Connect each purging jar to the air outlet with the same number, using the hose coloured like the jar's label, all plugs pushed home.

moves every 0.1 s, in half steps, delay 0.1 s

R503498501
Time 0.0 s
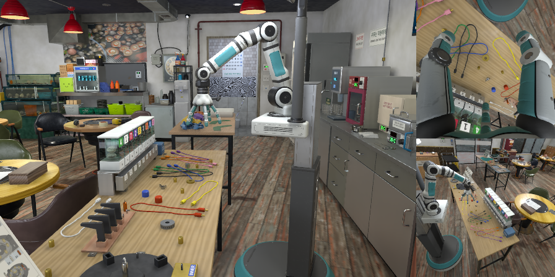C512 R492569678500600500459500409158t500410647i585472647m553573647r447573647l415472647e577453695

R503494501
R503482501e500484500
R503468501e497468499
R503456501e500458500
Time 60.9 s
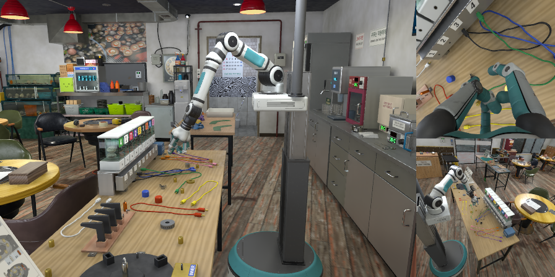C512 R453609668453588508586548485039t500528600i519494646m516522608r484522608l481493646e527465690

hold
hold
hold
hold
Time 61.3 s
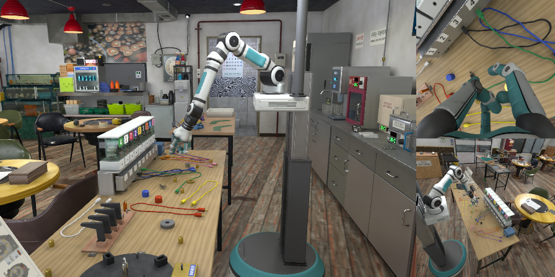C512 R453609669453588508587548485039t500528600i519494646m516522608r484522608l481493646e527465690

hold
hold
hold
hold
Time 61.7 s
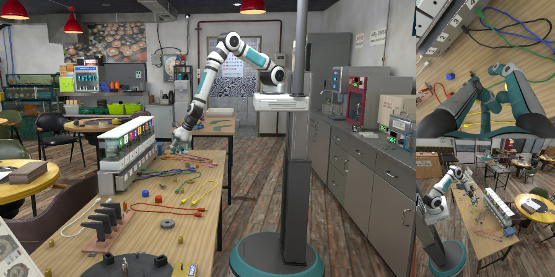C512 R453609668453588508587548485039t500528600i519494646m516522608r484522608l481493646e527465690

R509490524500502500500
R516484543500506500500
R515486539500518500500
R511494526500532500500
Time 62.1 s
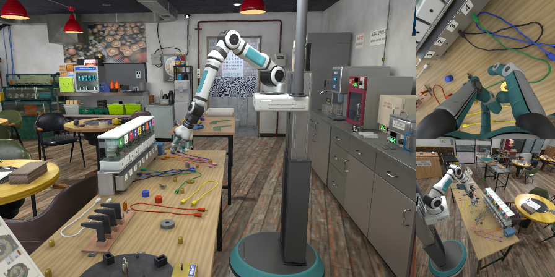C512 R455606675453588511585548480039t500528600i519494646m516522608r484522608l481493646e528462692

R510498520500536500500
R508498521501536502500
R508496521501538502500
R508496521500538500500
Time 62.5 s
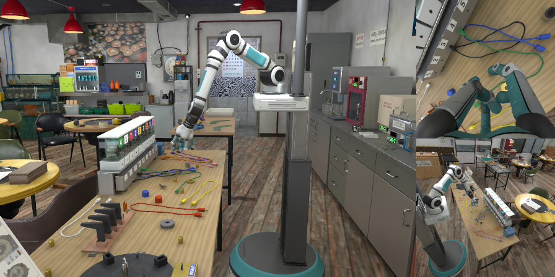C512 R456606679457588522578548460039t500528600i519494646m516522608r484522608l481493646e528463691

R508498521500538500500
R508498521502536499500
R508498521502536499500
R508498521500536500500
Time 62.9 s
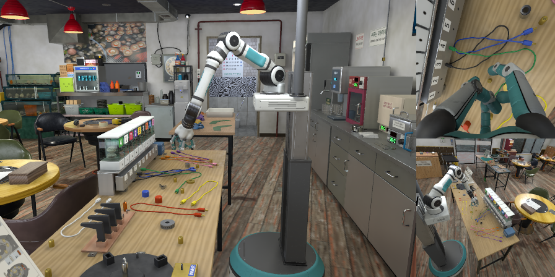C512 R458606683465588533563548440039t500528600i519494646m516522608r484522608l481493646e528465690

R508498521501538502500
R508498521501538502500
R508498521500536500500
R506498521500536500500
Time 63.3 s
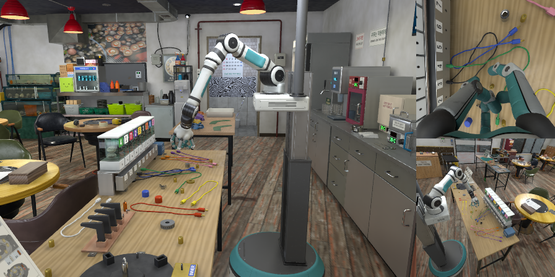C512 R460606688477587543541549423039t500528600i519494646m516522608r484522608l481493646e526468690

R507498523500538500500
R507498523500538500500
R506498521502536499500
R508500521502536499500
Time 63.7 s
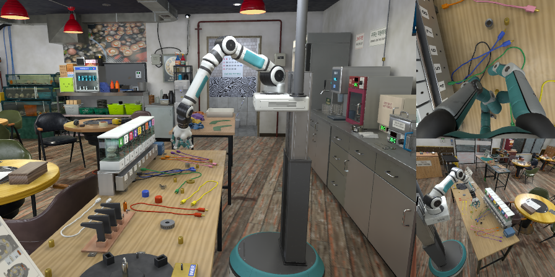C512 R461606692488587548520549415039t500528600i519494646m516522608r484522608l481493646e524470691

R506500521500536500500
R507500523500538500500
R507500523500538500500
R506500521500536500500
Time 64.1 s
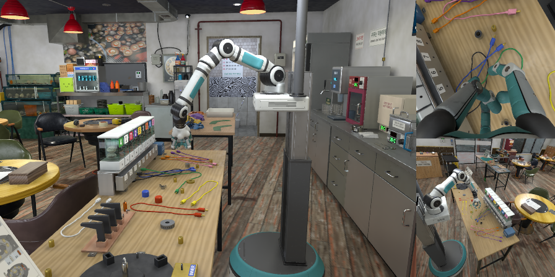C512 R462607697503587549496550413039t500528600i519494646m516522608r484522608l481493646e521474694

R508502521500536500500
R508504523500536500500
R507504523500536500500
R506504521500538500500
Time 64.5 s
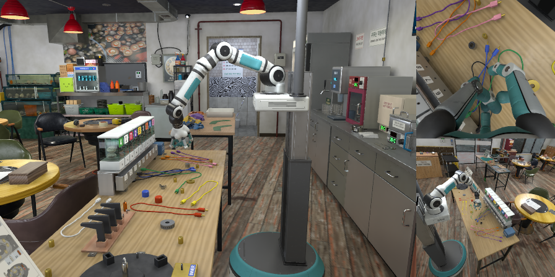C512 R464608702518587546469550419039t500528600i519494646m516522608r484522608l481493646e517478698

R506506521502538499500
R506508521500536500500
R508510521500536500500
R507510519500536500500
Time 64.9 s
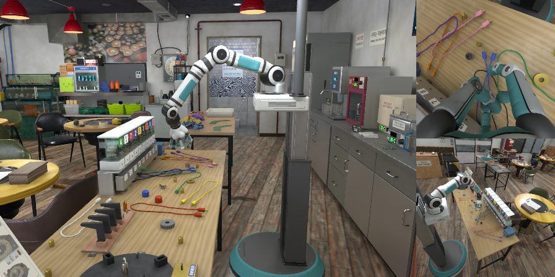C512 R465610705529587541450550429039t500528600i519494646m516522608r484522608l481493646e514481701

R505512517499536498500
R504516515499538498500
R503518512500538500500
R503518510500536500500
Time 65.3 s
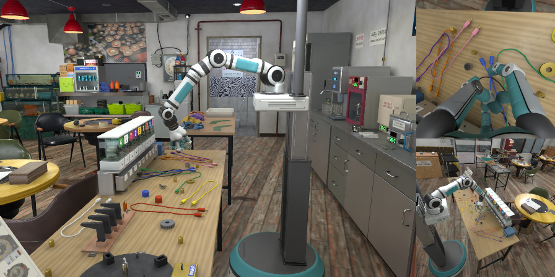C512 R466614708541586530431551449039t500528600i519494646m516522608r484522608l481493646e511487707

R503518510500536500500
R505518509500536500500
R503518510500536500500
R504520507500538500500
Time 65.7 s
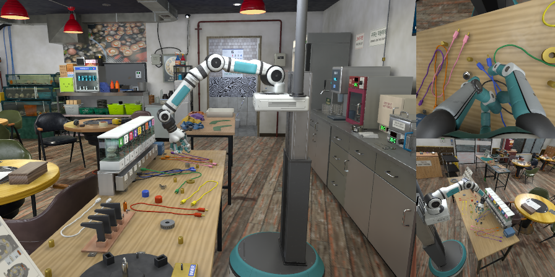C512 R467618709548586518419551470039t500528600i519494646m516522608r484522608l481493646e508493712

R502520508500538500500
R504524507500534500500
R502544508498524501500
R504568507498514501500
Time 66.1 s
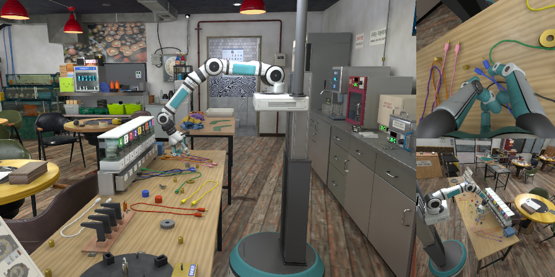C512 R467623710551586506415552490039t500528600i519494646m516522608r484522608l481493646e507497716

R504576505
R503566503500502500500
R503538503
hold
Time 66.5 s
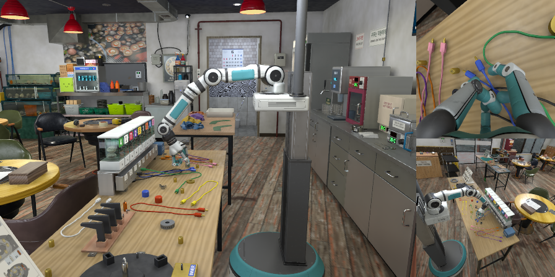C512 R467639711552585504415552494039t500528600i519494646m516522608r484522608l481493646e506511718

R502498501
hold
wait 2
Ri498500500l502501500
hold
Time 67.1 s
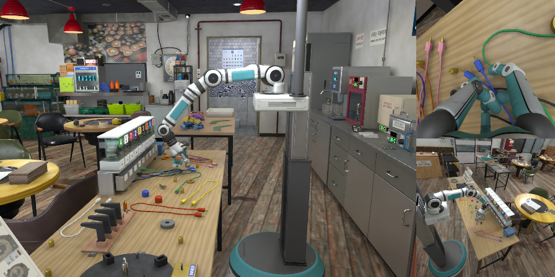C512 R467639711552586504415552493039t500528600i519494646m516522608r484522608l481494646e506512718

hold
hold
hold
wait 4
R527512515501498502500
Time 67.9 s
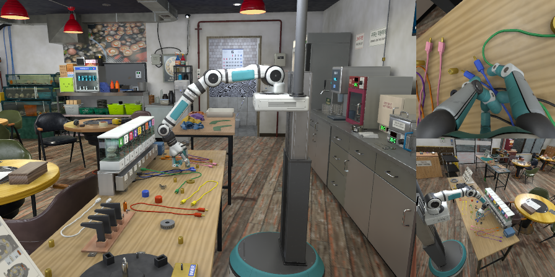C512 R467639711552586504415552493039t500528600i518494646m516522608r484522608l483494646e506512718

R549528528
R538530523500498500500
R513528509
R502524501
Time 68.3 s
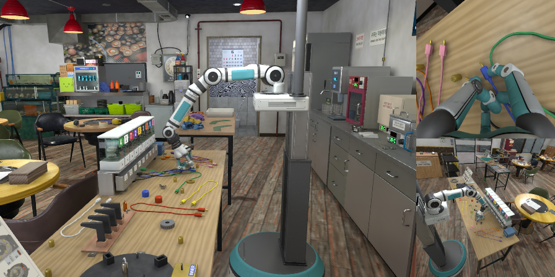C512 R474645715551586505415551492039t500528600i518494646m516522608r484522608l483494646e506513719

R502518499
R501508502
R502502501
hold
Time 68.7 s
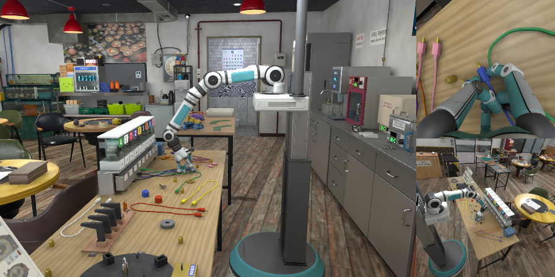C512 R473648714551586505415552492039t500528600i517493646m516522608r484522608l483494646e506515719

Rl499500501
R503500503t500500499l500500501
R503498503
R503494503l500501500
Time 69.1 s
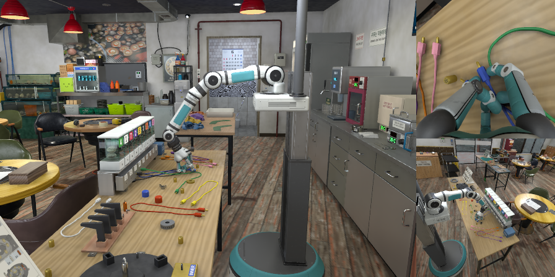C512 R473648714551586505415552492039t500528599i517493646m516522608r484522608l483494647e506515719

Rt500500501
hold
hold
Ri497501499l505501498
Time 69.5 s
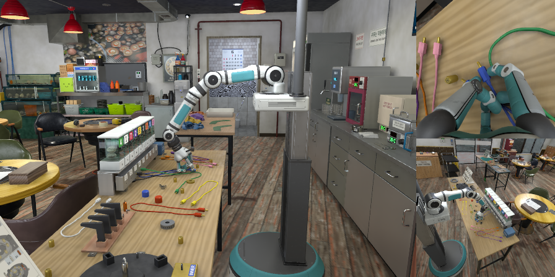C512 R474648715551586505415552492039t500528600i518494646m516522608r484522608l483495647e506515719

Rt500500499i494502497l506502497
Ri494502497l506502497
Ri494502497l506502497
Rt500500499i494502497l506501497
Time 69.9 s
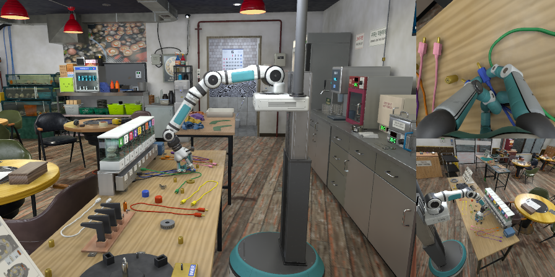C512 R474648715551586505415552492039t500528599i515495645m516522608r484522608l486496645e506515719

hold
Rl506500497
Rt500500501
Rt500500502
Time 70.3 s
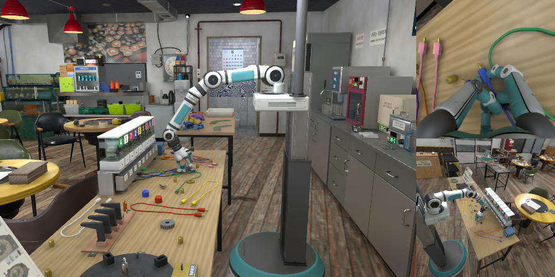C512 R474648715551586505415552492039t500528598i515496645m516522608r484522608l486497645e506515719

hold
hold
R502504501
R502508501
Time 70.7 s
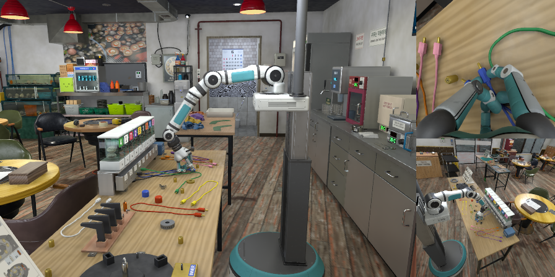C512 R474648715551586505415551492039t500528600i515496645m516522608r484522608l487497645e506515719

R502506501
hold
Rl505502497
hold
Ri491503499l510504497
Ri484505491l517506489
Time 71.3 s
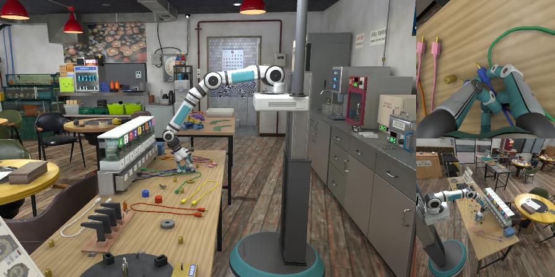C512 R473649714551586505415552492039t500528600i515495645m516522608r484522608l487496645e506516719

hold
Rl517505488
Rl516503489
hold
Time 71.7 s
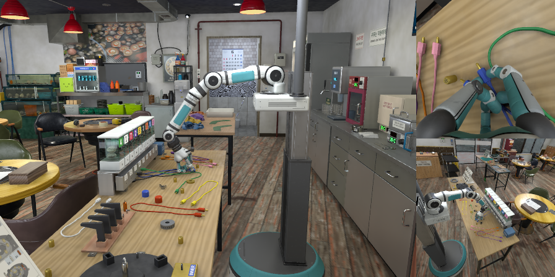C512 R474648714552586505415552492039t500528600i514496645m516522608r484522608l488498644e506516719

hold
Rl516502490
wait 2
R503492503
R503482503
